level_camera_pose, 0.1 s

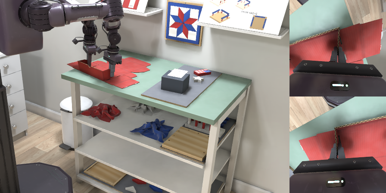R -157 697 1768, -6 100 -3, -63 -1 77, 2. L -303 692 1913, -6 100 2, -41 -5 91, 3. Base. Camera 730, 2 42 91, 100 -4 0
R461674692494600497437499577002 L424673728494600502459495591003 B500500500

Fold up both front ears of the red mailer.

R461675693496600497437500578000 L425674724496600504491495599000
